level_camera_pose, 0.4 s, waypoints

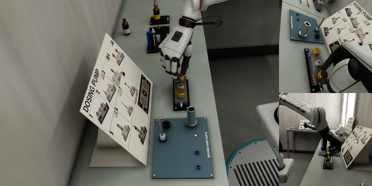R 63 726 922, -1 100 1, -70 0 -71, 13, tips 17 41 177, 26 88 178, 9 63 99, -14 58 89, -30 58 80. Camera 793, -9 65 75, 99 14 0
R516682480499600501430500429013t500500500i500500500m500500500r500500500l500500500

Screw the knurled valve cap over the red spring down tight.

R516681480499600501430500429017t507496500i495505500
